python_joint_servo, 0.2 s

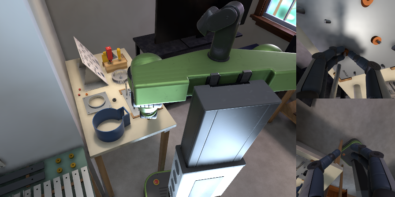R joints 3 5 124 34 -103 138, 481 -179 941, 0 0 -100, -56 -83 0, 24, tips 0 -21 146, 12 20 147, -12 20 147. L joints -11 25 76 -38 -95 -99, 631 180 823, 1 -5 -100, 25 97 -4, 6, tips 0 14 145, 12 -11 146, -12 -9 146. Torso joints 599. Base. Camera -462 300 1867, 70 -11 -71, -14 -99 1
right.servo_j([0.046, 0.093, 2.173, 0.596, -1.804, 2.405])
right.gripper.move(0.024)
right.move_thumb(0.000, -0.021, 0.146)
right.move_index(0.012, 0.020, 0.147)
right.move_middle(-0.012, 0.020, 0.147)
left.servo_j([-0.183, 0.443, 1.319, -0.656, -1.662, -1.722])
left.gripper.move(0.006)
left.move_thumb(0.000, 0.014, 0.145)
left.move_index(0.012, -0.011, 0.146)
left.move_middle(-0.012, -0.009, 0.146)
torso.move(0.599)
base.move(0.000, 0.000, 0.000)

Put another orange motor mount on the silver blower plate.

right.servo_j([0.045, 0.094, 2.172, 0.596, -1.804, 2.405])
left.servo_j([-0.182, 0.442, 1.313, -0.651, -1.656, -1.720])
left.gripper.move(0.000)
left.move_thumb(0.000, 0.011, 0.144)
left.move_index(0.012, -0.007, 0.145)
left.move_middle(-0.012, -0.005, 0.145)
